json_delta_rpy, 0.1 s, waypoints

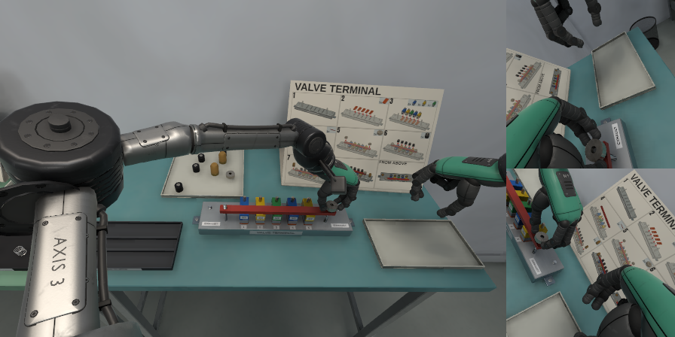R 434 -223 161, 0 0 -100, 87 50 0, 36, tips 15 21 124, 23 72 126, 6 72 125, -10 40 66, -21 39 60. L 476 -47 96, -2 -1 -100, -27 96 0, 24, tips 15 -25 124, 24 -65 125, 6 -65 125, -10 -43 56, -22 -42 51. Base. Camera 121 160 535, 73 -3 -68, -1 -100 4

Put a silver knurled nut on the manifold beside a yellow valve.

{"right": {"position": {"x": 0.1, "y": 0.2, "z": 0.5}, "rotation": {"roll": 0.3, "pitch": 0.3, "yaw": 0.2}, "grip": 0.38, "thumb": {"thumb_x": 0.1, "thumb_y": 0.1, "thumb_z": 0.0}, "middle": {"middle_x": 0.0, "middle_y": 0.6, "middle_z": 0.0}, "ring": {"ring_x": 0.0, "ring_y": 0.0, "ring_z": 0.1}, "little": {"little_x": 0.2, "little_y": 0.0, "little_z": 0.1}}, "left": {"position": {"x": 3.4, "y": 5.4, "z": 17.6}, "rotation": {"roll": 0.5, "pitch": -0.4, "yaw": 0.0}, "grip": 0.31, "thumb": {"thumb_x": 0.0, "thumb_y": 4.0, "thumb_z": 0.0}, "index": {"index_x": 0.0, "index_y": -4.0, "index_z": 0.0}, "middle": {"middle_x": 0.0, "middle_y": -4.0, "middle_z": 0.0}, "ring": {"ring_x": -0.5, "ring_y": -0.6, "ring_z": -0.6}, "little": {"little_x": 0.5, "little_y": 0.5, "little_z": 0.8}}, "base": {"forward": -0.1, "left": 0.3, "turn_left": 0.0}}
